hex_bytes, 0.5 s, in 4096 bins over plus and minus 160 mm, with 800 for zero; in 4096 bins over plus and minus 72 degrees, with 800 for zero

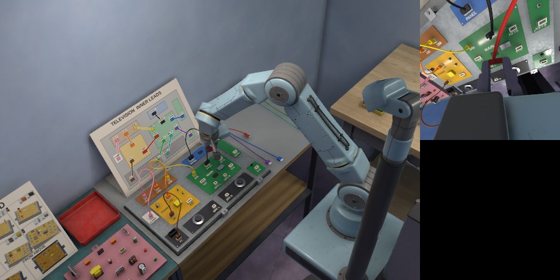R -91 1192 1127, -9 98 15, 88 1 48, 20. Base. Camera 1343, -5 71 70, 100 7 0

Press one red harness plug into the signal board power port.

5CA6009C08849C1693FEF800800800
